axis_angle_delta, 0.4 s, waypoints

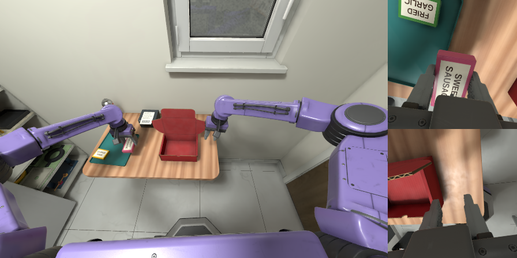R 520 -103 137, 1 17 -99, -7 -98 -17, 36. L 539 323 86, 1 0 -100, -2 -100 -1, 51. Base. Camera 127 -3 675, 64 -3 -77, -4 -100 0

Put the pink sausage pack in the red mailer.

right position: 0.0 0.0 0.0
left position: -0.9 -17.7 1.4; rotation: -0.13 0.01 -0.99 3.1; gripper: 5.0
base: 0.0 0.0 0.0
